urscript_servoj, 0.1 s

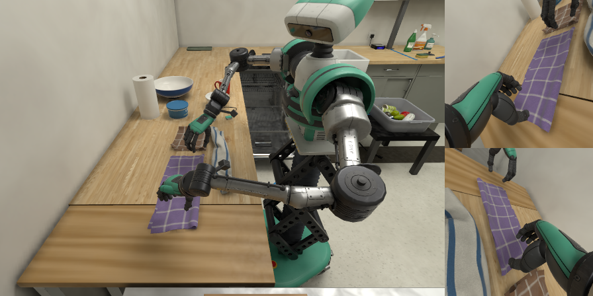R joints 86 35 -101 112 45 -45 49, 454 41 996, 14 6 -99, 68 72 14, 50, tips 15 15 124, 21 79 125, 4 79 125, -12 80 121, -28 81 109. L joints 17 73 -20 100 97 -49 -37, 486 344 999, 13 -8 -99, -73 67 -15, 50, tips 15 -14 124, 21 -79 126, 4 -80 125, -12 -80 121, -28 -81 109. Torso joints 353. Base. Camera 337 856 1557, 2 -82 -57, -100 -2 -1
servoj([1.5042, 0.6068, -1.7637, 1.9512, 0.7774, -0.7916, 0.8472]) # right
rq_move(123) # right
set_thumb([0.015, 0.015, 0.124]) # right
set_index([0.021, 0.079, 0.125]) # right
set_middle([0.004, 0.079, 0.125]) # right
set_ring([-0.012, 0.080, 0.121]) # right
set_little([-0.028, 0.081, 0.109]) # right
servoj([0.2917, 1.2727, -0.3422, 1.7411, 1.6981, -0.8523, -0.6513]) # left
rq_move(122) # left
set_thumb([0.015, -0.014, 0.124]) # left
set_index([0.021, -0.079, 0.126]) # left
set_middle([0.004, -0.080, 0.125]) # left
set_ring([-0.012, -0.080, 0.121]) # left
set_little([-0.028, -0.081, 0.109]) # left
set_torso([0.353])
set_base([0.000, 0.000, 0.0000])

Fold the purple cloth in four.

servoj([1.5544, 0.5592, -1.7980, 1.8711, 0.9696, -0.6922, 0.6162]) # right
rq_move(122) # right
set_thumb([0.015, 0.014, 0.124]) # right
servoj([0.4739, 1.1301, -0.4124, 1.6166, 1.6670, -1.0523, -0.7876]) # left
set_index([0.021, -0.080, 0.125]) # left
set_little([-0.027, -0.081, 0.109]) # left
set_base([0.000, 0.000, -0.0001])
